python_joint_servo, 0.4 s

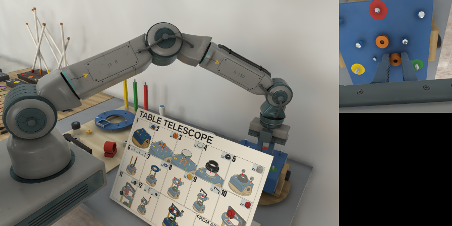R joints 26 65 -38 62 38 65 -66, 541 -457 115, -1 0 -100, 7 -100 0, 19. Torso joints 578. Base. Camera -198 -623 619, 72 53 -45, 60 -80 1
arm.servo_j([0.450, 1.130, -0.659, 1.083, 0.657, 1.127, -1.157])
arm.gripper.move(0.019)
torso.move(0.578)
base.move(0.000, 0.000, 0.000)

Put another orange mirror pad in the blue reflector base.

arm.servo_j([0.439, 1.148, -0.682, 1.087, 0.688, 1.124, -1.171])
arm.gripper.move(0.012)
